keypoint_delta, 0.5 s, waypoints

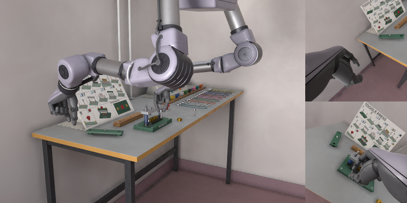R 41 390 1501, -4 100 -8, -88 0 47, 1, tips 14 36 124, 21 59 125, 5 44 65, -12 42 58, -27 39 53. L -284 315 1067, 10 99 10, 71 0 -70, 15, tips 15 -25 124, 22 -67 126, 5 -44 74, -11 -40 66, -27 -38 59. Base. Camera 496, 0 23 97, 100 0 0

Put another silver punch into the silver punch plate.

R462448563492501505503501506t502507498i499493498m500500500r500499501l500499501 L500500500t500500500i500500500m500500500r500500500l500500500
